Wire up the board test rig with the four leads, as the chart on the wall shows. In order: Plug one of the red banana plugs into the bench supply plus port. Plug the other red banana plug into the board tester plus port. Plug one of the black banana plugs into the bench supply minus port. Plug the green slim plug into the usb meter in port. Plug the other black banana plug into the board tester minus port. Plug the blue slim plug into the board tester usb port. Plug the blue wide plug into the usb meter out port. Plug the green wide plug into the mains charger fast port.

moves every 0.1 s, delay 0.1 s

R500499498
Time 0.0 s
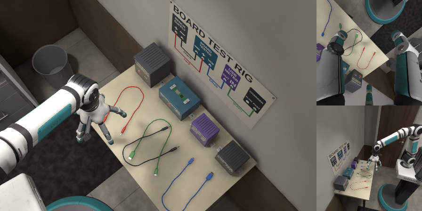C567 R447764347500600500447500585158t500410647i585472647m553573647r447573647l415472647e402661265

R500497498
R500492499e500493500
R499484499e500484501
R499478499e500479500
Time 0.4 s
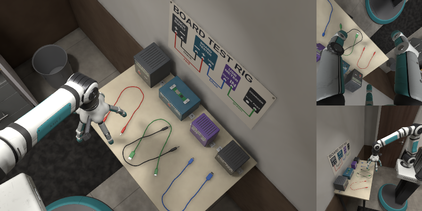C567 R447761347500600500447500585158t500410647i585472647m553573647r447573647l415472647e402660265

R500474498e499479499
R500474498e499479499
R500477498e500479500
R500479499e500479501
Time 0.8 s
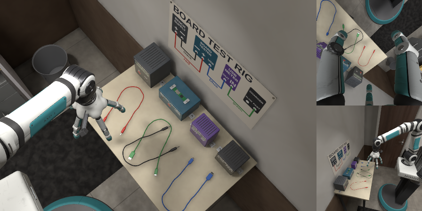C567 R447750347500600500447500585158t500410647i585472647m553573647r447573647l415472647e402649264

R500479499e500479501
R499478499e500479500
R499479498e500479500
R500479498e500479500
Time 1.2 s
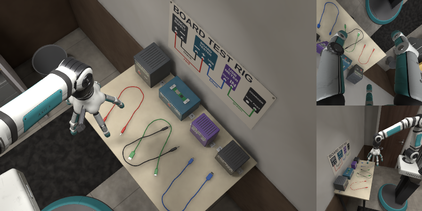C567 R447741347500600500447500585158t500410647i585472647m553573647r447573647l415472647e402639264

R500479498e500479500
R500481498e501480501
R500486499e501482502
Re501490502
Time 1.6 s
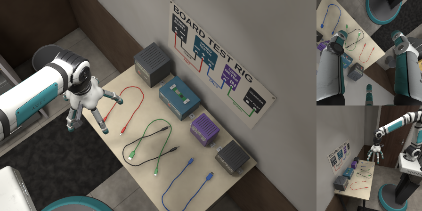C567 R447733347500600500447500585158t500410647i585472647m553573647r447573647l415472647e402631265

hold
hold
hold
hold
B501501500
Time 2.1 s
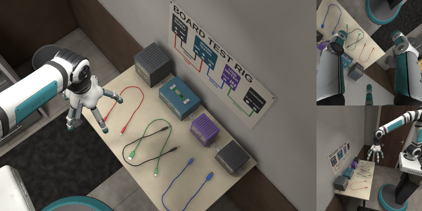C567 R447733347500600500447500585158t500410647i585472647m553573647r447573647l415472647e402630265

B507507500
B518517500
B527527500
B531531500
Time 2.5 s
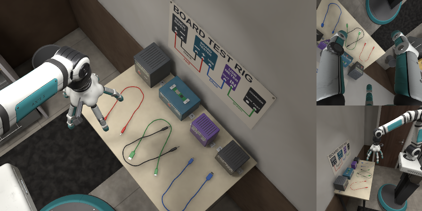C567 R448732352500600501447500585158t500410647i585472647m553573647r447573647l415472647e404630274

B529529500
B520519500
hold
hold
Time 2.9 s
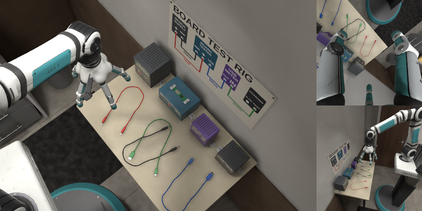C567 R453733367500600500447500585158t500410647i585472647m553573647r447573647l415472647e408630286

hold
R498501503
hold
hold
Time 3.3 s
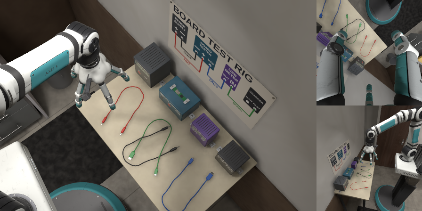C567 R452732366500600500447500585158t500410647i585472647m553573647r447573647l415472647e407630286

hold
hold
R500501502500521500500t500501500i499500500l501500500
R500501502500543500500t500504500i496501500m498497500r502497500l504501500
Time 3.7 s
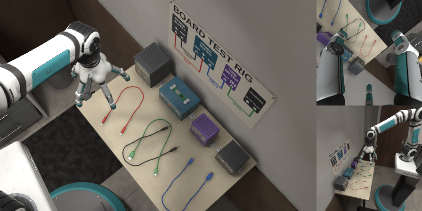C567 R452733367500600500451500587158t500410647i585472647m553573647r447573647l415472647e407630286

R501501502500551500500t500507500i493502500m496494500r504494500l507502500
R501501502500551500500t500509500i491503500m494492500r506492500l509503500
R500501502500551500500t500510500i491503500m494492500r506492500l509503500
R500501501500552500500t500508500i490503500m494492500r506492500l510503500
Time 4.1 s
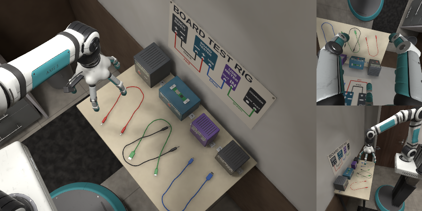C567 R452733367500600500524500597145t500419647i576475647m547565647r453565647l424475647e407630286

R500501501500552500500t500506500i490503500m494491500r506491500l510503500
R501501502500551500500t500505500i490504500m494491500r506491500l510504500
R501500502500551500500t500506500i490504500m494491500r506491500l510504500
R500500502500551501500t500507500i490504500m494491500r507491500l510504500
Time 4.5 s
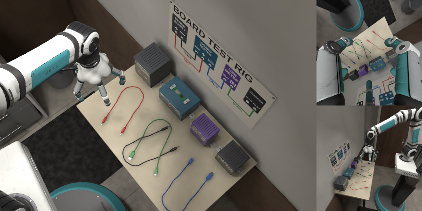C567 R452733367500600500585500552122t500428647i564479647m540554647r460554647l436479647e407630286

R500501502500551501500t500508500i489503500m493491500r507491500l510503500
R501501502500551500500t500508500i489503500m493491500r507491500l511503500
R501501502500551500500t500508500i489503500m493491500r507491500l511503500
R500501501500551500500t500509500i489504500m493491500r507491500l511504500
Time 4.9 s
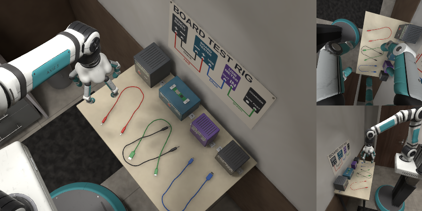C567 R452733367500600500598500478097t500438647i551483647m532544647r468544647l448483647e407630286

R500501501499544500500t500508500i489504500m493491500r507491500l511504500
R500501502499524500500t500509500i489504500m493491500r507491500l511504500
Rt500510500i489504500m493490500r507490500l511504500
Rt500511500i489503500m493490500r507490500l511503500
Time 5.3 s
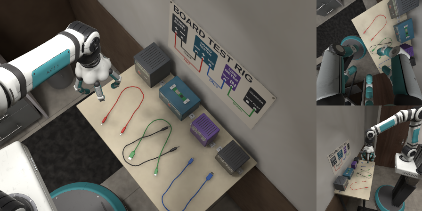C567 R452733367500600500575500433072t500449647i538488647m524533647r476533647l462488647e407630286

Rt500511499i489503499m493490499r507490499l511503499
Rt500511499i494502499m496495499r504495499l506502499
Rt500511500i495502500m497496500r503496500l506502500
R501501503t500511500i497501500
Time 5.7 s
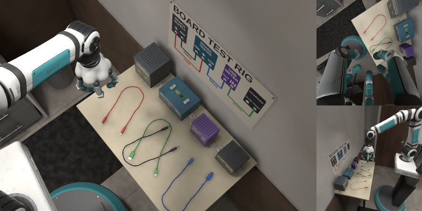C567 R452733367500600500575500434047t500463646i528491647m517523647r483523647l472491646e407630286

Rt500502500i496501499m497496499r503496499l504501499
Rt500511495i482506491m489484491r511484491l518506491
Rt500502500i499500500m500499500r500499500l500500499
Rt500503499i498501499m499498499r501498499l503501499
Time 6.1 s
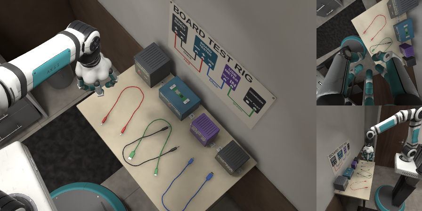C567 R452733367500600500575500434031t500471645i521493644m512517645r488517645l480493645e407631287

Rt500496502i508497504m505508504r495508504l491497504
R500502503t500500501
R500505506501500500500t500504499i495501498m497496498r503496498l504502498
R500509509503501500500t500512495i484505492m490486492r510486492l516505492
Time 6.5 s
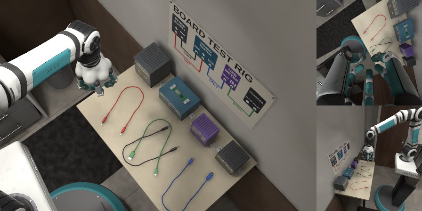C567 R452733367500600500575500434034t500472646i523492646m514519646r486519646l477492646e408631287

R499514512503501500500t500500501i503499501m502502501r498502501l498499501
R499519516504501500500
R499523520506501500500
R498527523507501500500
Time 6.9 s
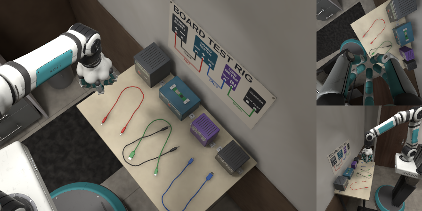C567 R452740373500600506574504433031t500475646i522493646m514519646r487518646l478493645e410632291

R497530525508502500500
R497534526508503500500
R498537526509504500500
R499539526510505499500
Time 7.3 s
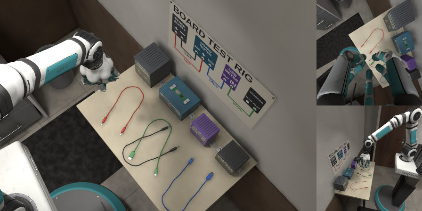C567 R450753384500599517572512431035t500474647i524492646m515521647r485521647l476492646e413636300

R499541526510505498500
R499542524510506498500
R500543521510507497500
R501543518510508496500
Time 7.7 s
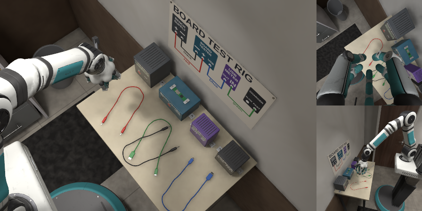C567 R450768393504596529567519428035t500474647i524492646m515521647r485521647l476492646e416641308

R502543515510508496500
R504542511509508495500
R506540506508509494500
R506538502507509493500
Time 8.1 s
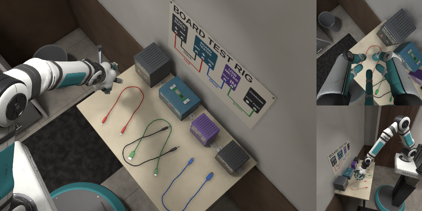C567 R452789400515589542559526423035t500474647i524492646m515521647r485521647l476492646e419651321

R507535499507509492500
R507533496506508491500
R508530492505508491500
R508527489504507491500
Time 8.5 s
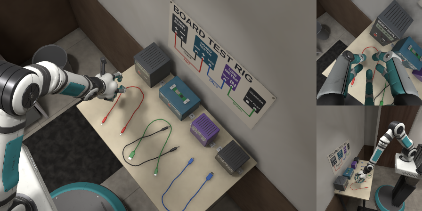C567 R455803398531582547552527419035t500474647i524492646m515521647r485521647l476492646e421661331

R508524488503506492500
R507521487503506492500
R506517487502505492500
R505514488501504493500
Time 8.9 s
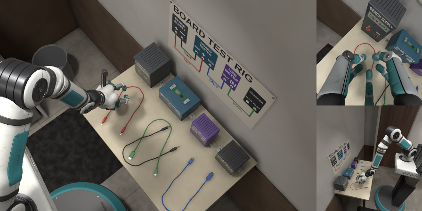C567 R459812392546575547547525415035t500474647i524492646m515521647r485521647l476492646e421669337

R505511490501504494500
R504509492501503495500
R503507494501502496500
R502504497
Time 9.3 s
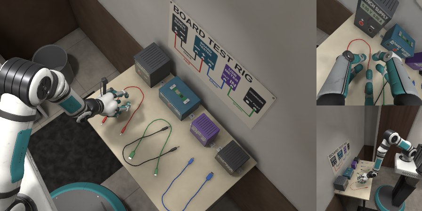C567 R461816387554570546545523413035t500474647i524492646m515521647r485521647l476492646e421674339

R501503499
hold
hold
hold
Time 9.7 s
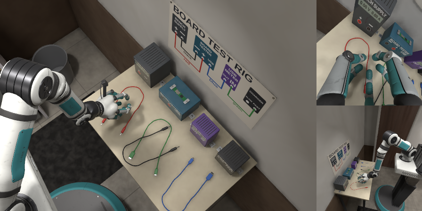C567 R462817387555570546545523413035t500474647i524492646m515521647r485521647l476492646e421674340

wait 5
R500501501499494500500t500496500i503499500m502503500r498503500l496499500
R499500500499486500500
R499501498499479501500
R499501497499474501500
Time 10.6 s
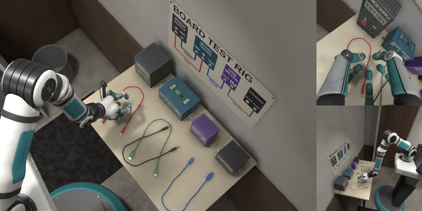C567 R461817386545570555560522423042t500471647i527491646m517523647r483523647l473491646e426673337

R498501497498471501500i501500500
R498501498498470501500
R499502499498471502500
R499503500498472502500
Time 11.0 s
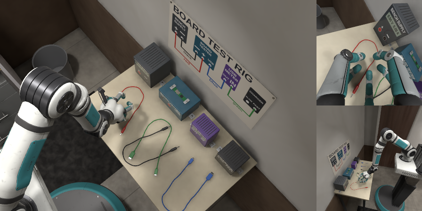C567 R459817385518572567586521454043t500470647i528491646m517524647r483523647l472491646e438672330

R499503500498472501500
R499504500499472500500
R499504500499472500500
R499505500498472500500
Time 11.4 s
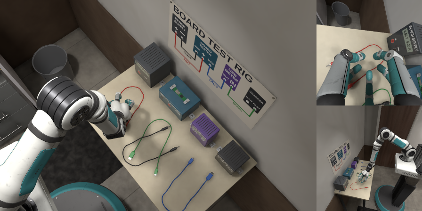C567 R458818385493573568597520488043t500470647i528491647m517524647r483524647l472491646e445673325

R498505500498472500500
R498505501498471500500
R498506501498471499500
R498506501498471499500
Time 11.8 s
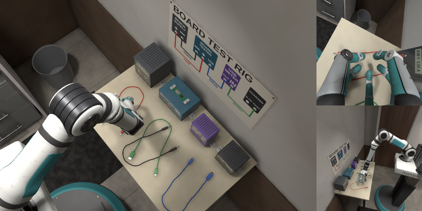C567 R456820384464575555592520533043t500470647i528491647m517524647r483524647l472491646e452679323

R497506500498471499500
R497505501498470499500
R496505501498470499500
R496505501499471498500
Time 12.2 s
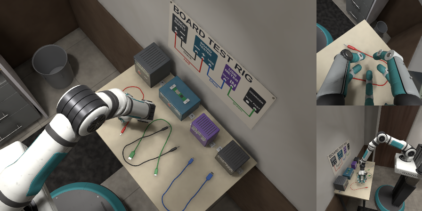C567 R454822384446577533570520569043t500470647i528491647m517524647r483524647l472491646e453686326

R496506501499471498500
R494507502499471498500
R493509502499472498500
R492510501499472499500
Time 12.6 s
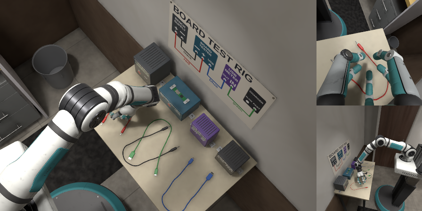C567 R452825383439579507535519592043t500470647i528491647m517524647r483524647l472491646e451695332

R491511500500471499500
R491511500500471498500
R492510500500476498500
R494508500500482499500
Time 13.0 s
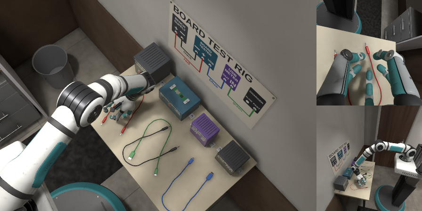C567 R449828382443580484499519598043t500470647i528491647m517524647r483524647l472491646e447701337

R496505500500488500500
R497503501500493499500
R498503501500496499500
R499502502500498500500
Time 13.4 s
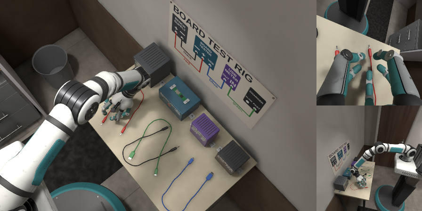C567 R447830381447581475482519597043t500470647i528491647m517524647r483524647l472491646e443705340

R500501501
hold
hold
R492503498500501500500
R484505494500502500500
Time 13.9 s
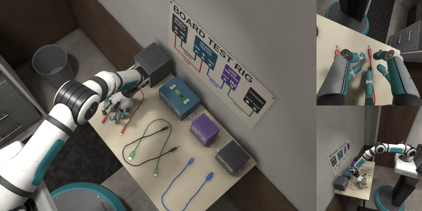C567 R447830381447581475482518597043t500470647i528491647m517524647r483524647l472491646e443705340

R479508492500503500500
R478510492500503500500
R483511494500502500500
R491511497
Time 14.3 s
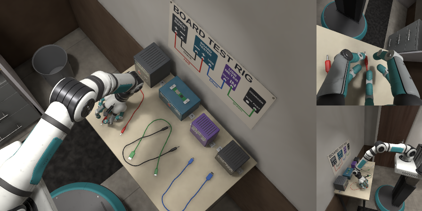C567 R439833378446581477485518597043t500470647i528491647m517524647r483524647l472491646e441702341

R497509499
R499507501t500502500i499501500m499499500r501499500l501500500
R500505501t500505500i495502500m497496500r503496500l504501500
R500504501t500508500i492503500m495493500r504493500l507503500
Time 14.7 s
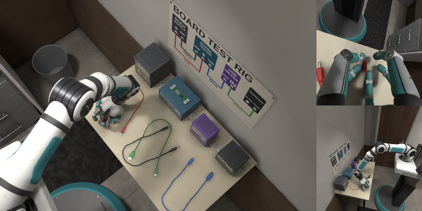C567 R436837377446581477486518597040t500472647i527491647m517523647r484522646l473490646e440704341

R500504501t500510500i490503500m494491500r505492501l509504501
R500504501t500511500i489503500m493491500r506491500l510504501
Rt500502499i497501499m498497499r501498499l501502499
Rt500505497i492503496m495493496r504492496l507504496
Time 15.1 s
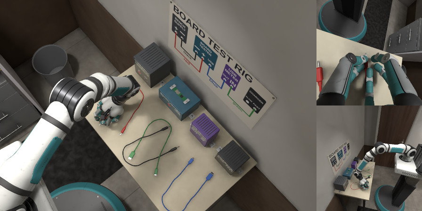C567 R437838377446581477486518597019t500484647i517495647m510514647r491516647l483492647e440704341

Rt500507497i491503495m494492495r505490495l509505495
R500501501
hold
Rt500502499
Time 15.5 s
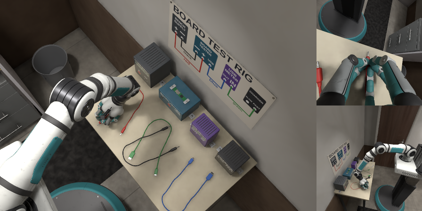C567 R436838377446581477486518597009t500488645i510496644m506509644r494513646l487492645e440705341

hold
hold
R500501501
R500501500
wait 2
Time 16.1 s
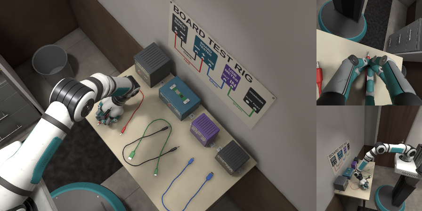C567 R436838377446581477486518597009t500488645i510496644m506508644r494513646l487492645e440704341

hold
R500499501
R500497501
R500493502
R500490502500502500500
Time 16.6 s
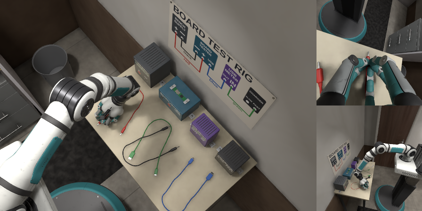C567 R436837377446581477486518597009t500488645i510496644m506508644r494513646l487492645e440703341

R500490502500508500500
R499491502500514500500
R499489503500521500500
R499487503500526500500
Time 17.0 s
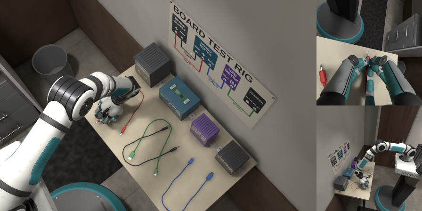C567 R436832377443581486501518598009t500488645i510496644m506508644r494513646l487492645e442696339

R500485504500529500500
R501486506500529501500
R505487510500529501500
R509488513500529501500
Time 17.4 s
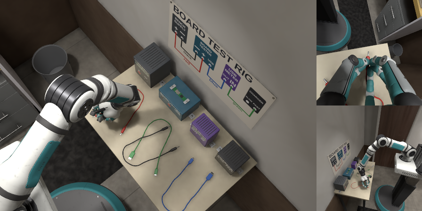C567 R436826380442581511542518589009t500488645i510496644m506508644r494513646l487492645e444685333

R512489516500528502500
R513490518501528502500
R513490519501529501500
R513489518501529501500
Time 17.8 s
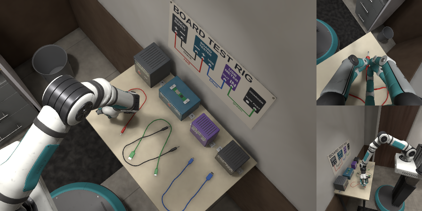C567 R441820388451580535575519563009t500488645i510496644m506508644r494513646l487492645e445679330

R512489519501528501500
R512490519501528501500
R512490519502529500500
R512489519502529500500
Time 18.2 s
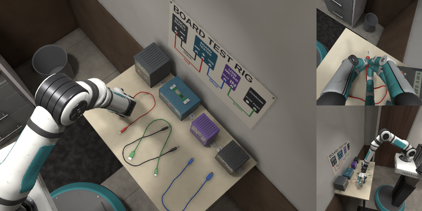C567 R447815396469578554595520526009t500488645i510496644m506508644r494513646l487492645e441673329

R512489520502529500500
R512490521502528500500
R511491520501527500500
R510491519501525500500
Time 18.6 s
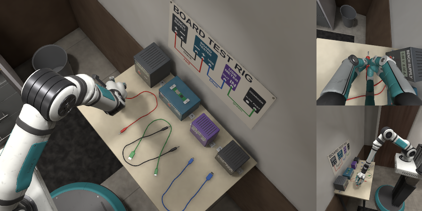C567 R452811403491577563597520490009t500488645i510496644m506508644r494513646l487492645e436670330

R509491517502523499500
R509492516502522499500
R509493516501521500500
R509493515501520500500
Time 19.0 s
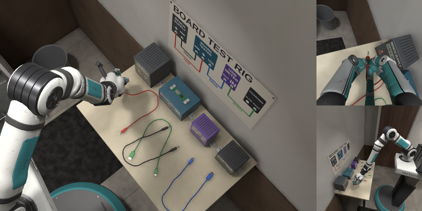C567 R458806411517575563586520454009t500488645i510496644m506508644r494513646l487492645e428668333

R508494514501518499500
R507495513501517499500
R507495513501517499500
R507495513501517499500
